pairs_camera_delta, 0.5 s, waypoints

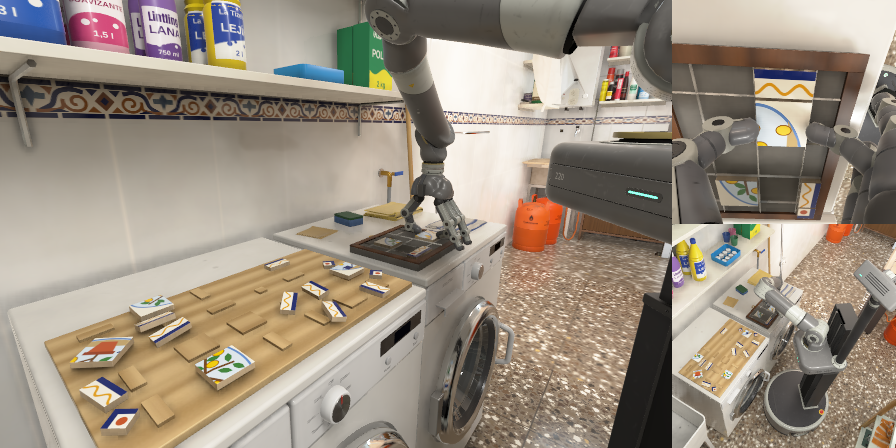R 266 30 975, 1 96 26, 75 17 -64, 46, tips 0 -37 159, 30 99 174, 0 32 161, -30 102 174. Base. Camera 324, -1 -96 -27

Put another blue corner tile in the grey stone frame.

position x=+0 y=-6 z=-1 grip=+4 thumb thumb_x=+0 thumb_y=-1 thumb_z=+0 index index_x=+0 index_y=+15 index_z=-9 middle middle_x=+0 middle_y=+4 middle_z=+1 ring ring_x=+0 ring_y=+15 ring_z=-10 | base forward=+0 left=+0 turn_left=+0.0
